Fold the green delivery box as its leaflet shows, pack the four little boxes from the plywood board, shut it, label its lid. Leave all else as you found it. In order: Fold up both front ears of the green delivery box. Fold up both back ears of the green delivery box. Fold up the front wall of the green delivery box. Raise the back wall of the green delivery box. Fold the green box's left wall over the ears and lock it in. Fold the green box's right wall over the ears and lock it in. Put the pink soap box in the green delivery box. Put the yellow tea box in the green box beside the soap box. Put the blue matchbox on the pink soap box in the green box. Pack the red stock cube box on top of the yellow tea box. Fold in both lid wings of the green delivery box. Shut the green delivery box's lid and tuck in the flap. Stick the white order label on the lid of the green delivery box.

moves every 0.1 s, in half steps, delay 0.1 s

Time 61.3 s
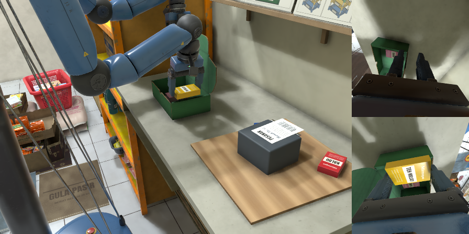C529 R501612499490596525406500465085e446569435 L501594566501598478594507534031e430549543

R494570558
R500588524
R501576504
R502550498
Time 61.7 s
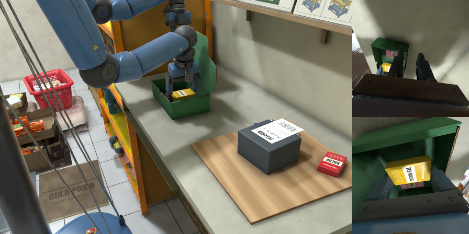C529 R499627510490596525406499465085e448568439 L501594567501598478594507534031e430549543

R501522496
R500504498
hold
hold
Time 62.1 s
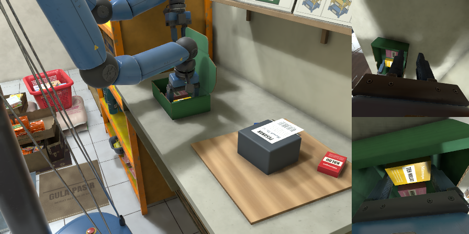C529 R499631510490596526406500466085e448568439 L501594566501598478594507534031e430549543

hold
R500500500500500500507
hold
hold
hold
